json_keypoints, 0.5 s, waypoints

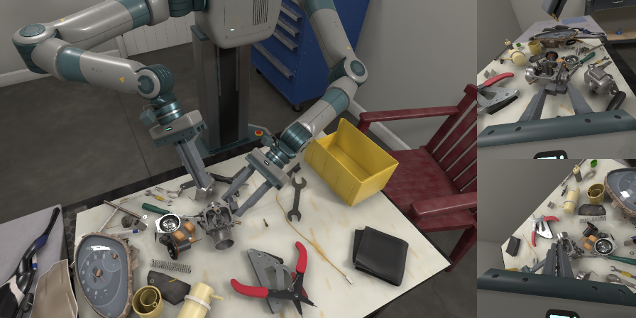R 642 -395 196, 61 14 -78, -55 -64 -54, 5. L 644 -314 51, 15 -84 -53, -98 -18 0, 54. Camera 1120 -538 815, -60 30 -74, 44 90 1
{"right": {"points": [568.8, -411.7, 289.6, 649.0, -387.5, 202.9, 635.5, -403.3, 189.5]}, "left": {"points": [625.5, -214.1, 114.0, 607.6, -321.2, 50.8, 680.5, -307.5, 50.5]}}

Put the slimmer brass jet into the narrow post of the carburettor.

{"right": {"points": [566.0, -410.2, 236.1, 667.8, -375.8, 181.8, 667.7, -394.1, 173.6]}, "left": {"points": [625.5, -213.9, 114.2, 610.5, -320.5, 51.1, 677.5, -308.0, 50.9]}}
